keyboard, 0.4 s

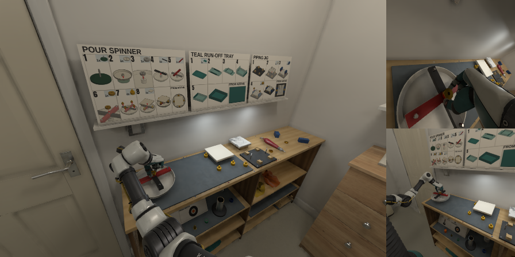R -191 515 544, -1 100 -1, 34 1 94, 13, tips 14 27 124, 15 66 125, 6 44 67, -10 40 59, -21 41 54. Base. Head -38 24. Camera 618, 1 44 90, 100 -2 0

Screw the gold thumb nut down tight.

> f1 e28 x13 middle 0 1 -3 ring 0 1 -1 little 0 1 -2
